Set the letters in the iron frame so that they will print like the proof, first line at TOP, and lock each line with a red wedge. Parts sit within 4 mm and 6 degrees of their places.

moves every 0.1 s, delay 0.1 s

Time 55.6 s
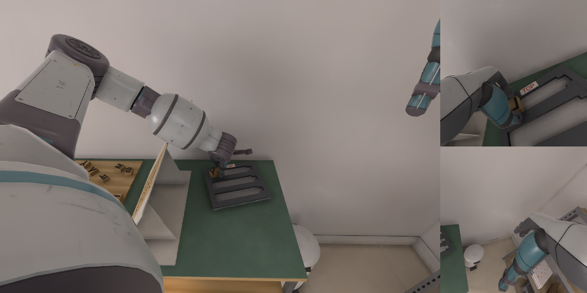C537 R585534326500600500574500568119t521486652i530630654m506630655e638525231 L502662415497600503525503403024t522473653i523413655m509444579e419539371

hold
Lt500501500i500498500m500501505
L501497500i500499500m500500507
L500490500i500499500m500500507
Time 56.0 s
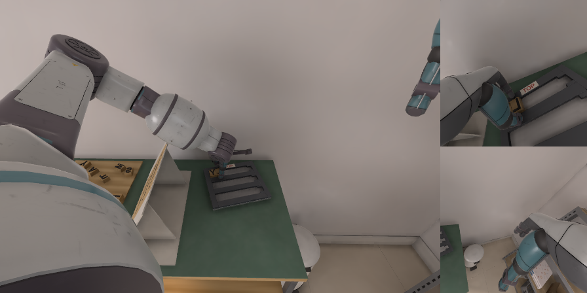C537 R585534326500600500574500568119t521486652i530630654m506630655e638525231 L502662415497600503525503403029t522476653i522409655m509444580e419539371

L498477500500498500500m500500507
L493461501500495500500m500501506
L487446501500491500500m500500503
L481438501500489500500m500500502
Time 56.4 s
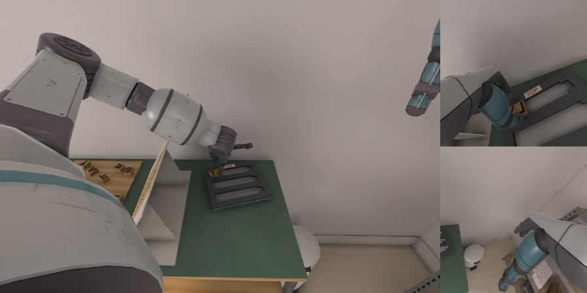C537 R585534326500600500574500568119t521486652i530630654m506630655e638525231 L501653415497600503527504404029t522476653i522408655m509445590e413538369

L477434501500487500500m500500502
L475433502499486500500
L475433502499486501500m500501501
L476433503499487501500
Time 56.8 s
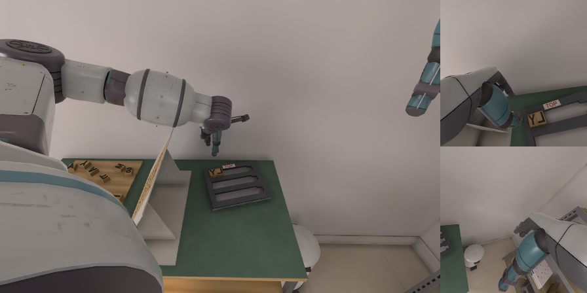C537 R585534326500600500574500568119t521486652i530630654m506630655e638526231 L493627416498600503543503410029t522476653i522408655m509445592e399539361

L474434502500487501500
L468436502500486501500
L467447501500488501500
L475468501499492501500
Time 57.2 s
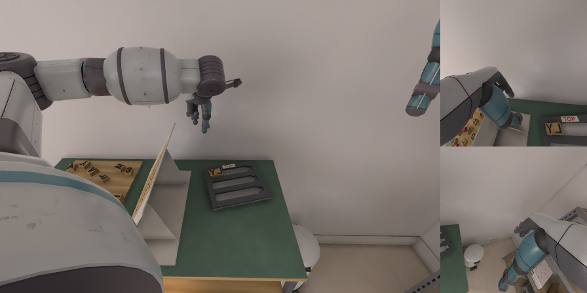C537 R585534326500600500574500568119t521486652i530630654m506630655e638526231 L482601416497600502559503419029t522476653i522408655m509446593e390544356

L485487501499496502500
L490496501499497502500
L491496501500498501500
L491495501500498500500
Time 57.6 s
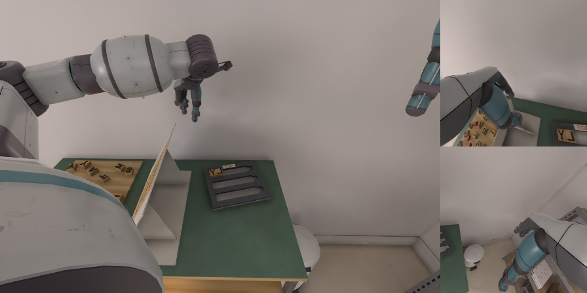C537 R585534326500600500574500568119t521486652i530630654m506630655e638526231 L474592417496600501565503424029t522476653i522408655m509446593e387547353

L490495500500498500500
L490495500500498500500
L490496500500498501500
L491496501500498501500
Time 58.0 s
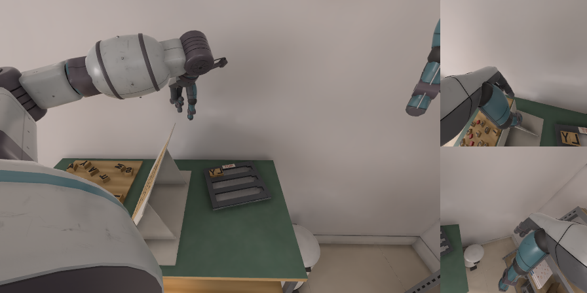C537 R585534326500600500574500568119t521486652i530630654m506630655e638525231 L470590417497600501567503426029t522476653i522408655m509446593e385550352

L491496501500498500500
L491496500500498500500e495503497
L490496500500498500500e495499497
L490495500500498500500e495496497
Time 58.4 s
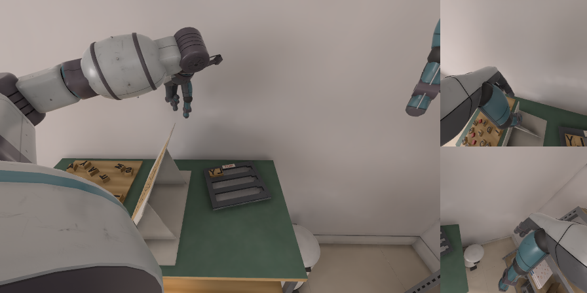C537 R585534326500600500574500568119t521486652i530630654m506630655e638526231 L466588417497600501569503428029t522476653i522408655m509446593e383553350

L488497500500497500500e494497495
Re500498498 L486499501500497500500e492497493
L485501501501497500500e491499493
L483503500500497501500e490501493
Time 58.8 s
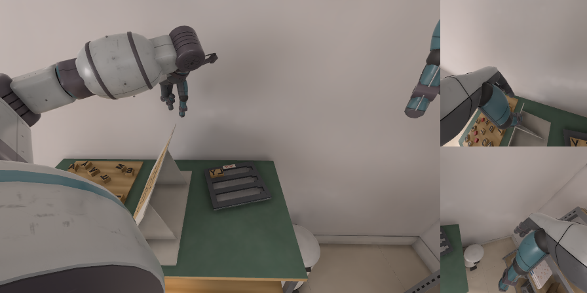C537 R585535327500600500574500568119t521486652i530630654m506630655e638526231 L463588417497600501572503431029t522476653i522408655m509446593e381553349

L483500500500497500500e491502493
L484499500500497500500e492501493
L484500500500497500500e492501493
L484500500500497500500e491500493
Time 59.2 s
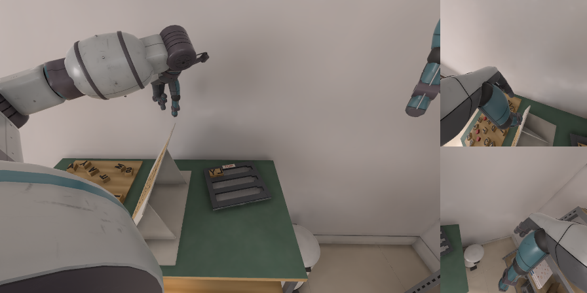C537 R585535326500600500574500567119t521486652i530630654m506630655e638525231 L455587417496600501575503434029t522476653i522408655m509446593e377552345

L483502500500497500500e490500492
L469509497500494500500
L450518493500490500500
L440531486500487500500
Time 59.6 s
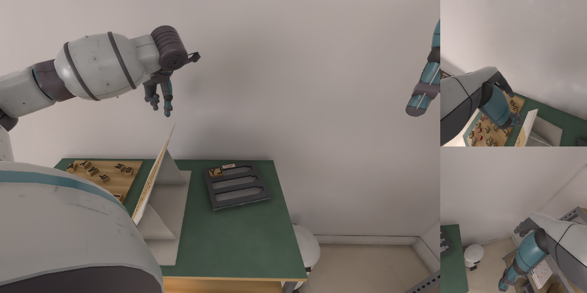C537 R585534326500600500574500568119t521486652i530630654m506630655e638525231 L447588417496600501578503438029t522476653i522408655m509446593e373553341

L444539480501486500500e471514461
L454547474501486501500e473510463
L463552470500487501500e479509467
Re500500500 L470554468500487500500e482516469
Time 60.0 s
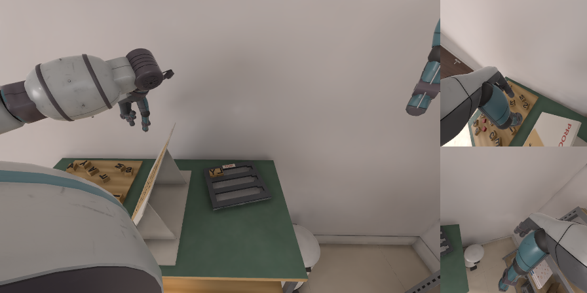C537 R585534326500600500574500568119t521486652i530630654m506630655e638525231 L426603409496600501588504453029t522476653i522408655m509446593e362559325

L471559467499486500500e485523470
Re500501501 L472556468500486500500e487520471
L471557467500487500500e488514472
L471555468500487500500e488509473
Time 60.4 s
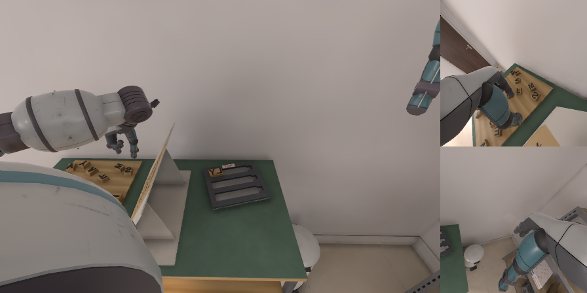C537 R585534326500600500574500567119t521486652i530630654m506630655e638526231 L413625396496600500596504471029t522476653i522408655m509446593e355566312

L472555468500487500500e491508477
L477548473500489500500
L481540478500491500500
L488530486499494500500
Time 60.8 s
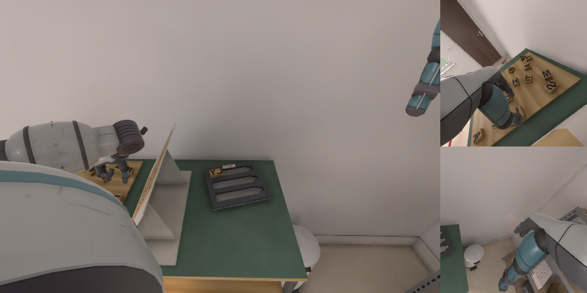C537 R585534326500600500574500568119t521486652i530630654m506630655e638526232 L403648384496600500599504488029t522476653i522408655m509446593e351570303

L494520493
L499510498e501499502
hold
L500500500
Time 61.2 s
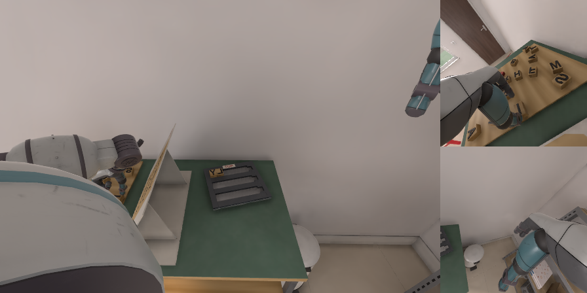C537 R585535326500600500574500568119t521486652i530630654m506630655e638526231 L399657379496600499600504493029t522476653i522408655m509446593e351572301

hold
hold
L501503500501500500500
L502508500
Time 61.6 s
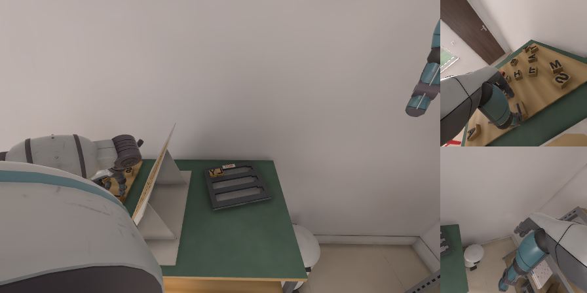C537 R585535326500600500574500568119t521486652i530630654m506630655e638526232 L399657379496600499600504493029t522476653i522408655m509446593e351572301

L501513500501500499500
L500515500t500499500i500502500
L500514500t500496500i501505500
L500512500t500496500e502499505
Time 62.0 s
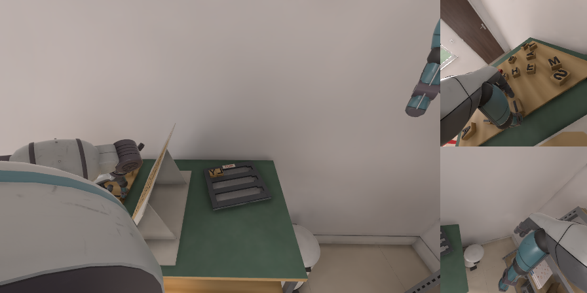C537 R585535326500600500574500568119t521486652i530630654m506630655e638526231 L400662379497600501600503493027t522476653i522409655m509446593e351573301

L500507500t500496500i501505500
Lt500497500i500504500
Lt499501500i499500500
Lt500490498i501511497m500500498
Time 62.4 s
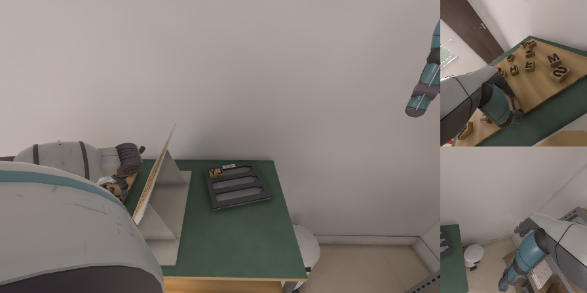C537 R585535326500600500574500568119t521486652i530630654m506630655e638526231 L400665379497600501600503493022t522472653i523414655m509446593e352573302

Lt501479495i503521494m500500496
L500496500t502473493i504526492
L500488500t503474493i504524493m500500496
L503474502500502500500i504524493m500500496
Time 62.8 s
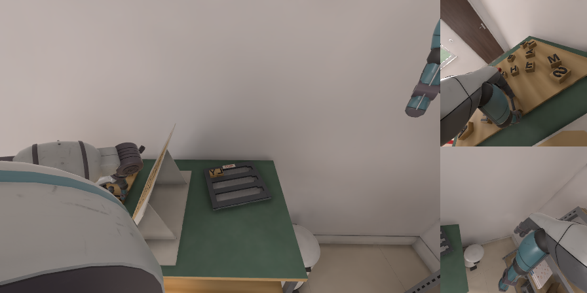C537 R585535326500600500574500568119t521486652i530630654m506630655e638526231 L400663379497600501600503493019t521471653i523417654m509446589e352573302

L509458507500506500500t503476494i504523493m500500496e498492498
L518447513500509500500t503477495i503523494m500500496e501488507
L527442520500512500500t503479495i503521494m500500496e505488516
L533443524499513501500t503480495i503520494m500500496e508490524
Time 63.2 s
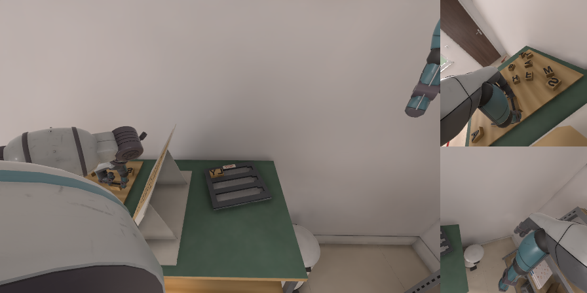C537 R585535327500600500574500568119t521486652i530630654m506630655e638526232 L405647383498600501599503484019t521470653i523416654m509446584e351571302

L535443527499514501500t502482496i503518495m500500497e512492528
Re500496498 L537442528500514500500t502483496i502516496m500499497e513491530
L535444526500514500500t502484496e515491530
L537441527500514500500t502485497i502515497m500499499e516490533
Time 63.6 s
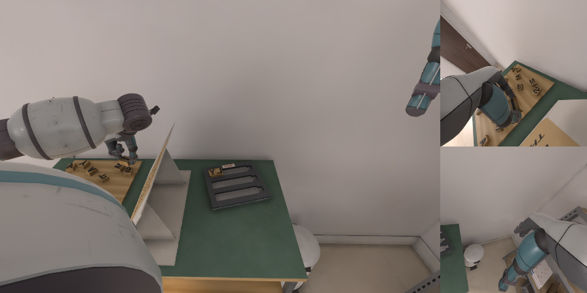C537 R585534326500600499574500567119t521486652i530630654m506630655e638526231 L418623393497600501594503466019t522471653i523416654m509445579e354566311

Re500500500 L536444525500514500500e518484535
L541447524500513500500i502515496e520477535
L546450522500513500500t501486497i502514496e523470537
L553455518500514500500t501488498i502512497e527469539
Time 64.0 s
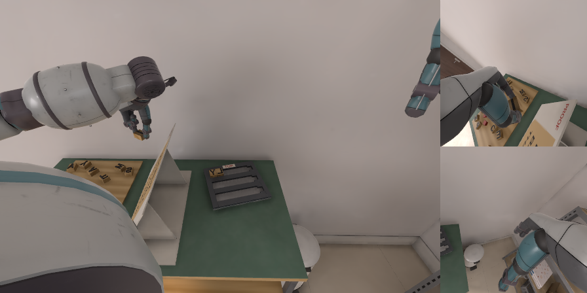C537 R585535326500600500574500567119t521486652i530630654m506630655e638525231 L434601403497600501586503449020t522471653i523416655m509444579e361560325

Re500501501 L559463511500514500500e530471539
L565477506500514500500t501486497i502513497
L568497504500514500500
L567512506501514499500
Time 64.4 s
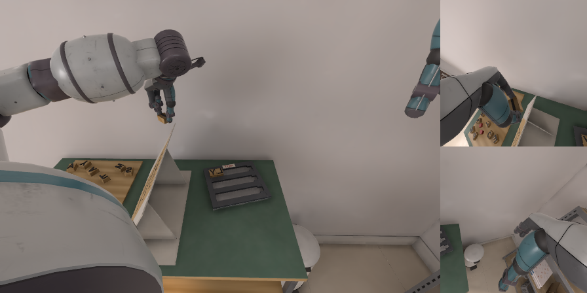C537 R585535326500600499574500567119t521486652i530630654m506630655e638525232 L457588408497600501574503433020t522471653i523416655m509444579e373549341

L559534506500513500500
L549550506500513500500
L542558508500514500500e523498518
Re501498498 L538561508500514499500e523492516
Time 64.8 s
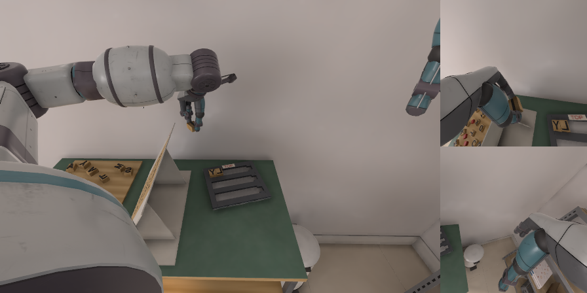C537 R585534326500600500574500567119t521486652i530630654m506630655e638525231 L481602410497600502560503420020t522471653i523416655m509444579e387547353

L536563507500514499500e524489517
L539569508501515499500e533485521
L545577510501517499500e543481525
L544577511501517499500e550480526
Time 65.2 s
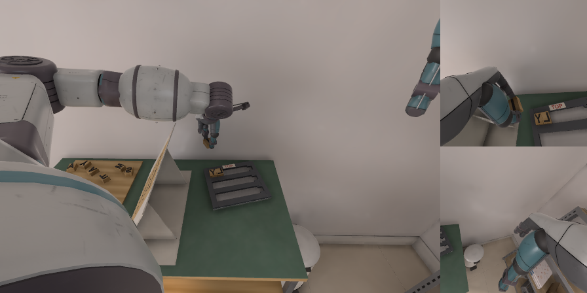C537 R585534326501600500574500568119t521486652i530630654m506630655e638525231 L494624413497600502546503411020t522471653i523416655m509444579e397545360

L538569509500515499500e550484523
L529557506500512499500e547488519
L521548504501509499500e541494515
L512537502501506499500e529499510
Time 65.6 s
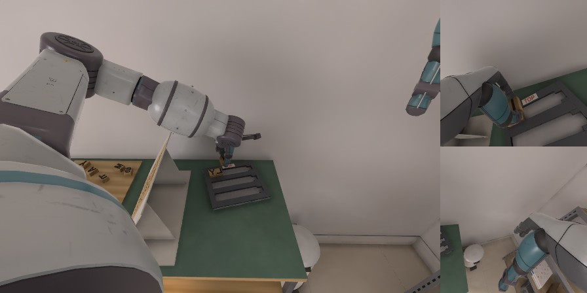C537 R585534326500600500574500567119t521486652i530630654m506630655e637524231 L508650416497600502528503404020t522471653i523416655m509444579e417537370

L504526501e516500505
L499516500500501499500e507500502
L499507500e504499501
hold
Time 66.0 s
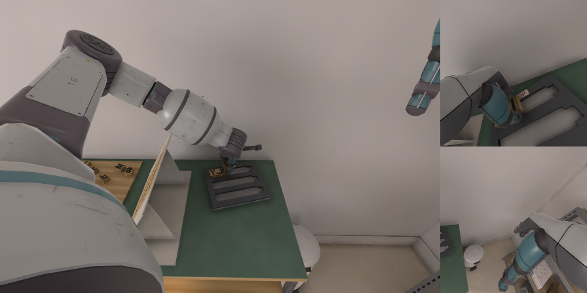C537 R585534326500600500574500568119t521486652i530630654m506630655e638525231 L511659417498600503524503403020t522471653i523416655m509444579e426538373

hold
hold
hold
hold
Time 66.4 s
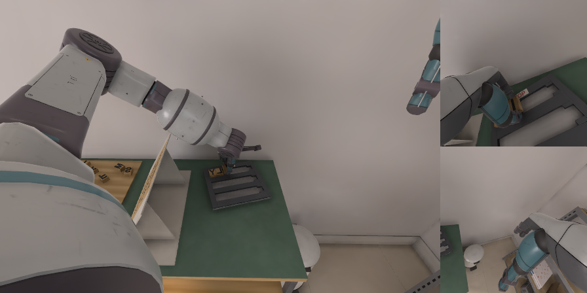C537 R584534326500600500574500568119t521486652i530630654m506630655e638524231 L511659417498600503524503403020t521471653i523416655m509444579e426537373

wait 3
L498502500499499500500
L497504500t501489498i501510498
L497505500499499500500t500496499i500503499
L498504500t500501500i500499500
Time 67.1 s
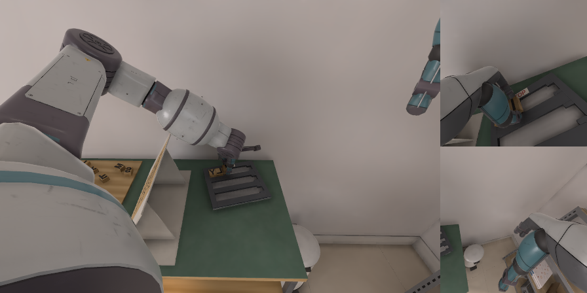C537 R584534326500600500574500568119t521486652i530630654m506630655e638525231 L510660417498600502525502403020t522471653i523416655m509444579e426537373

L498503500
Lt500501500e502496500
L498501500t500501500i500499500
Lt500503500i500497500
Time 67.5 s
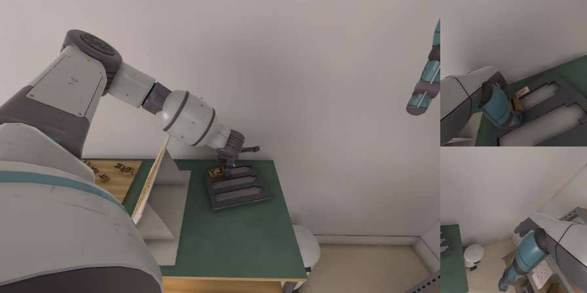C537 R585534326500600500574500567119t521486652i530630654m506630655e638525231 L509662417498600501525502403023t521473653i523414655m509444579e427537373

Lt500505500i499495500
Lt500503500i499497500
L501499500t500501500i499498500m500501504
Lt500499500i500499500m500500507
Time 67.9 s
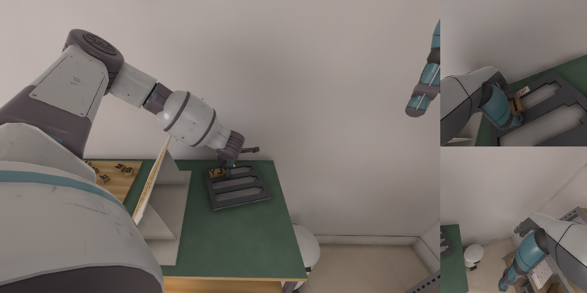C537 R585535326500600500574500568119t521486652i530630654m506630655e638525231 L509662417498600501525502403029t521477653i522410655m509444579e427537374

Lm500500507
L501499500i500499500m500500508
Lm500500506
Lm500501505
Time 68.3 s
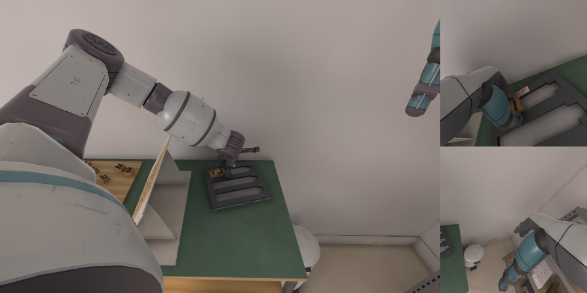C537 R585535326500600500574500568119t521486652i530630654m506630655e638525231 L509662417498600501525502403028t521476653i522409655m509445587e427537374

Lm499500502
Lm499500502
Lm500500501
L500496499
L500488499500499500500
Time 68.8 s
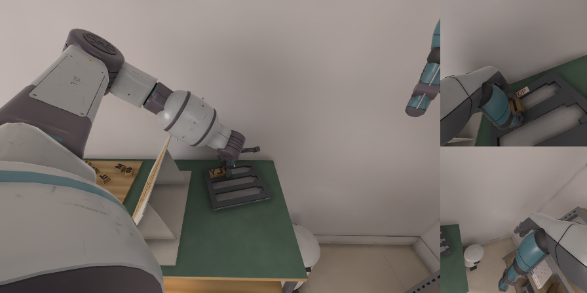C537 R585535326500600500574500568119t521486652i530630654m506630655e638525231 L510662417498600501525502403028t521476653i522408655m508446593e428537374

L498473501500498499500
L497456502500496499500
L494442503500494497500
L491433503501492494500
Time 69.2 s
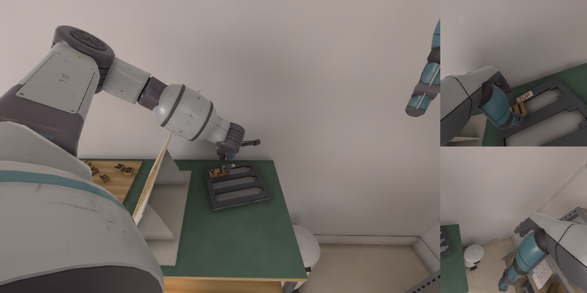C537 R585535326500600500574500568119t521486652i530630654m506630655e638525231 L509652417499600502528502404028t521476653i522408655m509446593e422535371

L488430504501491490500
L487429505501490486500
L486429506501490484500
L484430506501491484500
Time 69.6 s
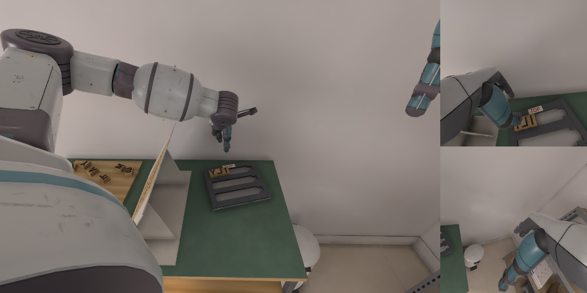C537 R585535326500600500574500568119t521486652i530630654m506630655e638525231 L506625419512599504539499408028t521476653i522408655m509446593e403536363

L478432504500491486500
L467437503499491488500
L455447502499491491500
L442461501498491495500e472549472
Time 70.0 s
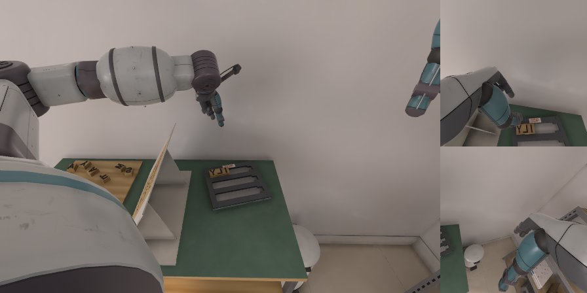C537 R585535326500600500574500568119t521486652i530630654m506630655e638525231 L498597421531595508550491414028t521476653i522408655m509446593e386549353

L434475500497491498500e474548470
L429486498496491499500e477547468
L428495498496491500500e480546467
L427504498496491501500e482543466
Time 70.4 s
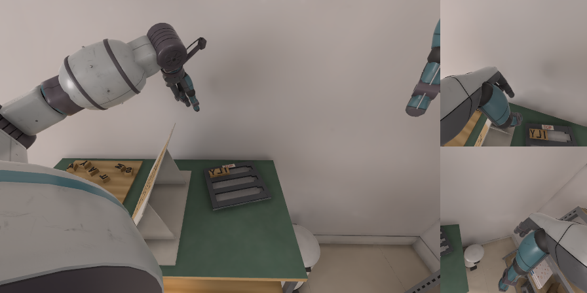C537 R585534326500600500574500568119t521486652i530630654m506630655e638525231 L473584420535593509559485421028t521476653i522408655m509446593e375569340

L429514499497491501500e484539465
L431525499497490502500e485535464
L436534501496490504500e486527466
L442544502496491506500e487519469
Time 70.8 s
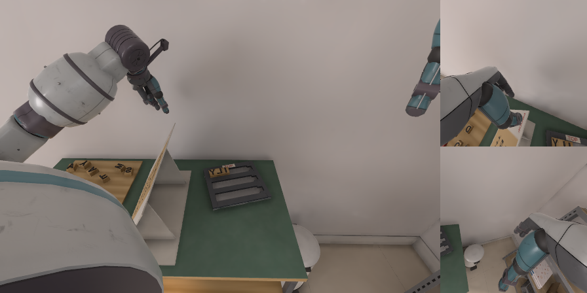C537 R585534326500600500574500568119t521486652i530630654m506630655e638525231 L445588419534594509568482429028t521476653i522408655m509446593e369585326

L448551502496491508500e488512473
L451555502496490511500e489507477
L454555503496490513500e491502483
L455555503496490514500e492498487
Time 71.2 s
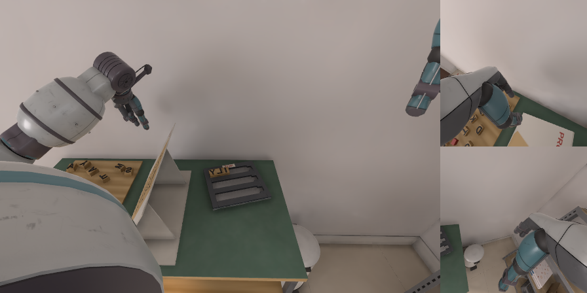C537 R585534326500600500574500568119t521486652i530630654m506630655e638525231 L423608420524597507578484440028t521476653i522408655m509446593e364592315

L454556503496490513500e492496489
L454556503497490513500
L454556503498491511500
L456554503499491510500e497501493
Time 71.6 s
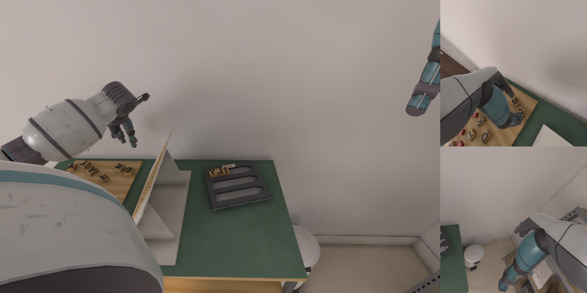C537 R585534326500600500574500568119t521486652i530630654m506630655e638525231 L404630421507600503587496452028t521476653i522408655m509446593e361591310

L459550502499492507500e498502494
L466543502500493504500e499504494
L476533501501495502500e500506495
L487522501501497501500
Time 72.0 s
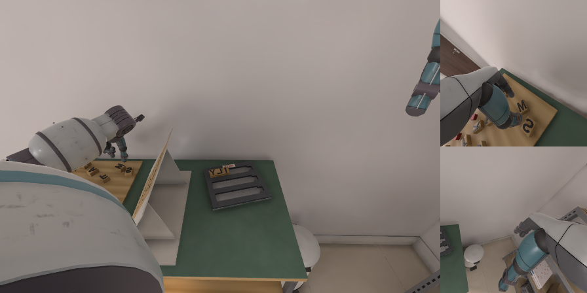C537 R585534326500600500574500568119t521486652i530630654m506630655e638525231 L388650421497600501592503461028t521476653i522408655m509446593e361593308

L495513500
hold
hold
hold
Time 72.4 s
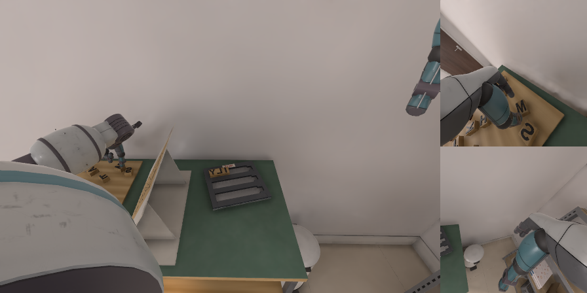C537 R585534326500600500574500568119t521486652i530630654m506630655e638525231 L384656421496600501593504464028t521476653i522408655m509446593e361594307

hold
hold
L499501500
hold
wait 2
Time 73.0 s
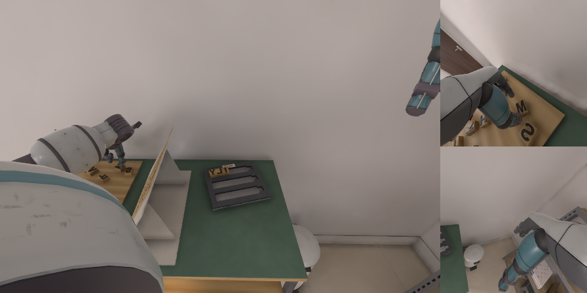C537 R585534326500600500574500568119t521486652i530630654m506630655e638525231 L384656421496600502593504464028t521476653i522408655m509446593e361594307

L501503501
L501508502499500500500
L501513502
L501515501t500499500i500502500
L500514500t500495500i500505500
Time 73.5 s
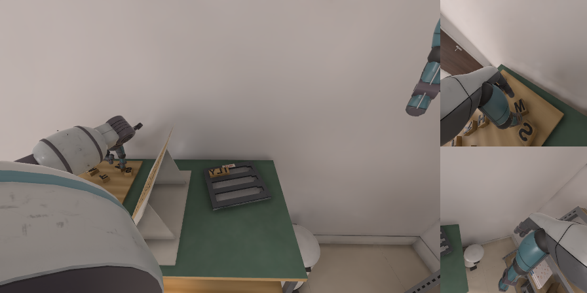C537 R585534326500600500574500568119t521486652i530630654m506630655e638525231 L384659422496600501593504464028t521476653i522408655m509446593e362595308

L500512500i500505500
L500507500t500496500i501505500
Lt500497500i501504500
Lt500497499i500505499
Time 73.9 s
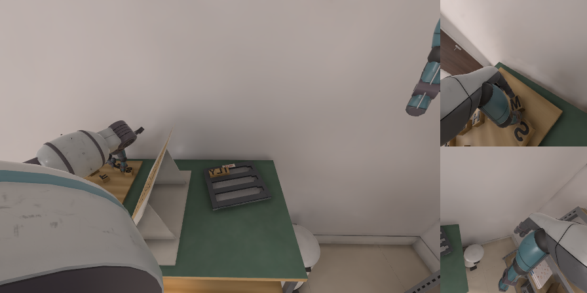C537 R585534326500600500574500568119t521486652i530630654m506630655e638525231 L384664422496600501593504464022t521472653i522413655m509446593e362596308

Lt501485497i502516496m500500497
Lt502475493i504525492m500501496
L500496500i504523493m500500496e498496500
L500488500m500500496e497494500
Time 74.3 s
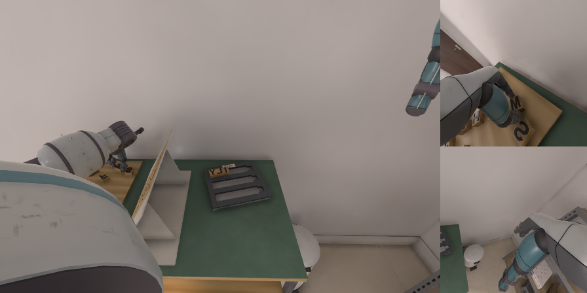C537 R585534326500600500574500568119t521486652i530630654m506630655e638525231 L384664422496600501593504464019t521470653i523416654m509446590e362596308

L503473500500502499500t502477494i503522494m500500496e496492499
L510457500500504499500t503478495m500500496e496491500
L519445501502506500500t502479495i502521495m500500496e496489502
L529441502504508501500t502480495i502520495m500500496e497489504
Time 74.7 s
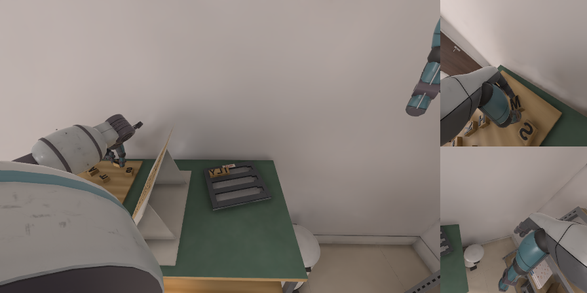C537 R585534326500600500574500568119t521486652i530630654m506630655e638525231 L386654422497600501592503461018t521470653i523416654m509446585e361594307

L536439502506509501500t502482496i503519495m500500496e498490505
L539438502507510500500t502483496i503517495m500499497e499489507
L538439502508510500500t502485497i502515496m500499498e501491509
L539439502509510501500t502486497m500499498e502491511
